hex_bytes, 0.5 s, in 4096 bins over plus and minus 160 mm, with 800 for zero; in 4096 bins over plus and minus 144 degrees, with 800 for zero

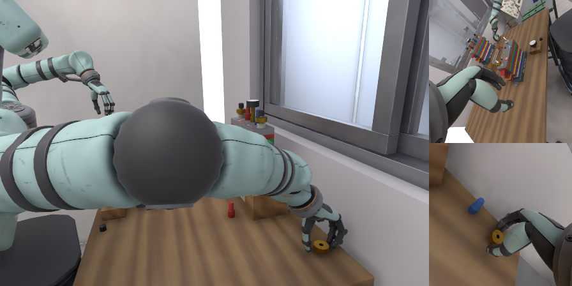R 205 364 457, 0 100 0, 97 0 25, 42, tips 12 12 104, 20 67 105, 5 66 105. L -410 139 932, 0 100 0, -89 0 47, 34, tips 13 -16 104, 20 -62 105, 5 -63 105. Base. Camera 1180, -1 28 96, 100 5 0

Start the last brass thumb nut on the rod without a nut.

7FF8078138008008009F17FF8438008047B87FA8007B2800800800800800800800927800800800800800800800800800800800800
